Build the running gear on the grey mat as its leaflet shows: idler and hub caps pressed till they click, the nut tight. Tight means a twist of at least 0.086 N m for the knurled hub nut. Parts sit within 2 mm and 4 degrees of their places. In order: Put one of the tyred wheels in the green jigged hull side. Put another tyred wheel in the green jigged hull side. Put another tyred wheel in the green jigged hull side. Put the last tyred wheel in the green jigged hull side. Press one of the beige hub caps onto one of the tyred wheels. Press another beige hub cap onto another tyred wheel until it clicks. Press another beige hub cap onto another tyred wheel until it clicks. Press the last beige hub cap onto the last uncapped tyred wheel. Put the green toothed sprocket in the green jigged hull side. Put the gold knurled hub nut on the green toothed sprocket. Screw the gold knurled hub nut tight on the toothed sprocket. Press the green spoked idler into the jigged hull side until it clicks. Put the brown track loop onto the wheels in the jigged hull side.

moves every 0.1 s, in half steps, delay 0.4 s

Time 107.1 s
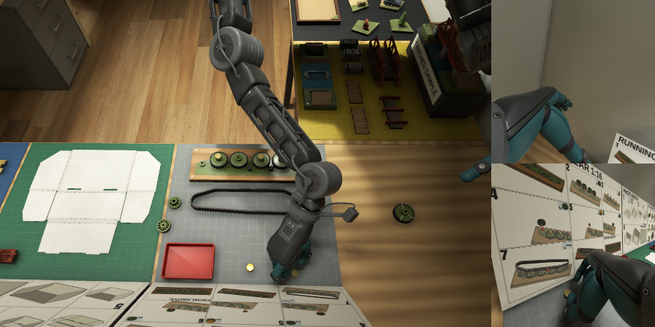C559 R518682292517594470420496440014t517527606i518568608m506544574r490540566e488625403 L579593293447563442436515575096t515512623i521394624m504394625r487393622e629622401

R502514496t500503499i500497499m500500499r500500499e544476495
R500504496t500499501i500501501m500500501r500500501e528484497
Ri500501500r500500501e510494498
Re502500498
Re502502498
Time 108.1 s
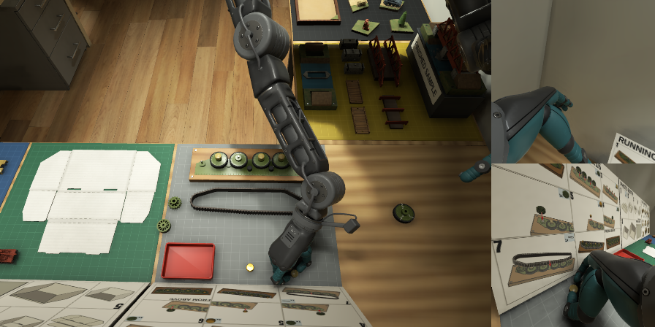C559 R519688291515594468416495446010t517529606i518565608m507544575r490540566e502616401 L579593293447563442436515575096t515512623i521394624m504394625r487393622e629622401

Re500502498
Re500502498
R500500500e500500496
Re502498496
hold
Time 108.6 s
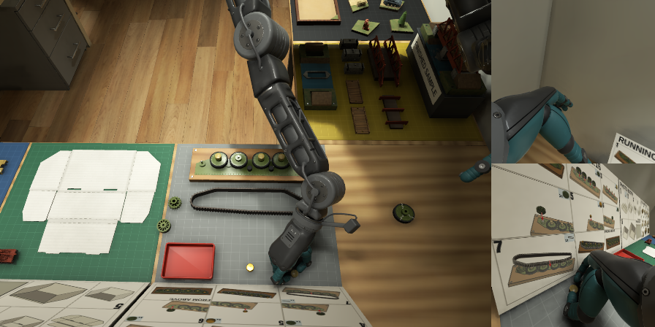C559 R519688291515594468416495446011t517529606i518565608m507544575r490540566e502616401 L579593293447563442436515575096t515512623i521394624m504394625r487393622e629622401

hold
Rt500505500i500495500
hold
Ri500495500
Ri500495500
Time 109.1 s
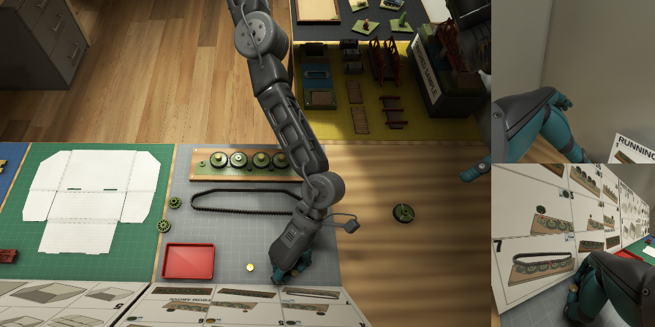C559 R519688291515594468416495446011t517529606i518565608m507544575r490540566e502616401 L579593293447563442436515575096t515512623i521394624m504394625r487393622e629622401

Rt500498499i500499499m500500499r500500499
R500502500t501501498i501497498m500500497r500500498
Rt501504497i501496497r500500497
R500502500m500500497r500500497
Rt500505498i501494498m500500497r500500497
